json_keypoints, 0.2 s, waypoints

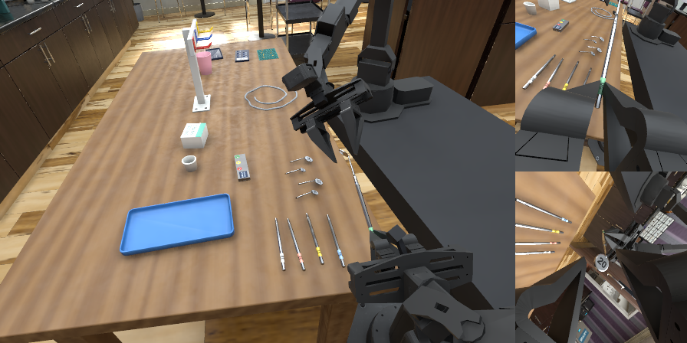R 333 -73 991, 3 87 -49, -72 36 59, 37. L 331 67 924, -5 -90 -44, -100 5 2, 5. Camera 537 320 1315, -10 -76 -64, -98 19 -7
{"right": {"points": [328.8, -177.5, 1049.4, 353.3, -83.3, 973.5, 311.7, -62.7, 1007.5]}, "left": {"points": [337.0, 174.9, 976.3, 318.4, 67.7, 924.2, 343.2, 66.6, 923.6]}}

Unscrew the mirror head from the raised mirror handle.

{"right": {"points": [329.8, -178.2, 1049.1, 344.1, -86.8, 967.4, 323.4, -60.1, 1013.9]}, "left": {"points": [336.8, 174.8, 976.3, 320.4, 67.4, 924.2, 340.7, 66.5, 923.8]}}
